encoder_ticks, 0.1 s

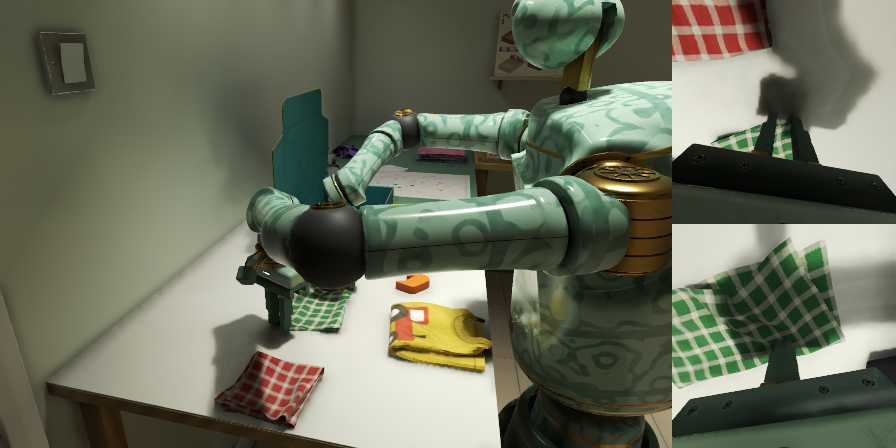R joints 104 22 -105 100 113 -90 105, 490 -67 794, 0 -2 -100, 1 -100 2, 0. L joints 101 24 -101 84 -119 92 98, 569 108 798, 0 -1 -100, 91 -42 1, 21. Torso joints 212. Base. Camera 284 767 1266, 24 -90 -37, -97 -26 0
3226,2294,851,3186,3337,1019,3243,0,3196,2317,904,3001,692,3099,3163,21,212,0,0,2048

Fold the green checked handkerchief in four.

3225,2293,850,3184,3335,1019,3242,0,3191,2318,905,3003,687,3091,3170,21,212,0,0,2048
